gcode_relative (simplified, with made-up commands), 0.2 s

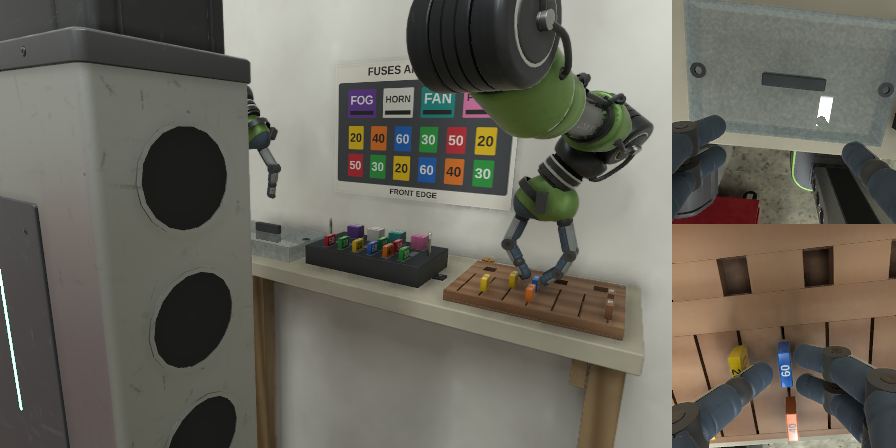R 437 -259 897, 0 1 -100, -2 -100 -1, 14, tips 0 -16 145, 12 15 146, -12 15 146. L 405 311 986, 4 1 -100, -1 -100 -1, 80, tips 0 50 145, 12 -48 147, -12 -48 147. Base. Camera -296 -344 1118, 83 52 -22, 54 -84 1

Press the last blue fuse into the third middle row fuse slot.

T1 G91 G1 X0.1 Y0.0 Z-0.6 A0.0 B0.0 C0.0 S14.6
T2 G91 G1 X0.0 Y0.0 Z0.0 A0.0 B0.0 C0.0 S80.6
